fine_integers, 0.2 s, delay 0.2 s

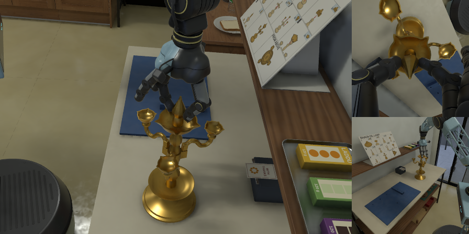R 579 -538 355, -1 0 -100, -52 85 0, 29, tips 0 -28 175, 30 100 175, 0 24 178, -30 100 175. Camera 301 -1159 906, 31 70 -65, 94 -34 8
57882,-53840,35525,8536,-30182,-25,2875,0,-2806,17532,3034,9995,17459,0,2399,17802,-3034,9992,17461

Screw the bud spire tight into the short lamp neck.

57848,-53914,35416,13423,-28349,-18,3275,0,-3112,17489,3034,10129,17367,0,2832,17801,-3034,10127,17369
